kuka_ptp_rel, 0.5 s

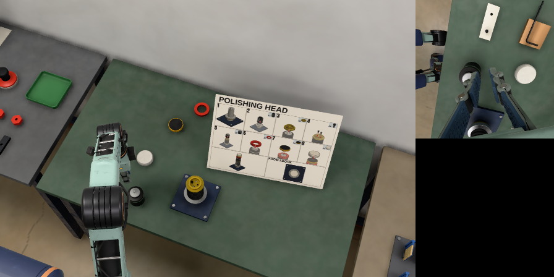R joints -2 19 16 111 -8 51 90, 452 115 117, 1 -1 -100, 93 38 0, 21. Torso joints 304. Base. Camera -153 -289 1614, 47 10 -88, 20 -98 0

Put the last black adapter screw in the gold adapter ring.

PTP_REL {A1 -7.70, A2 8.78, A3 1.99, A4 -1.79, A5 -4.41, A6 -6.01, A7 0.97}
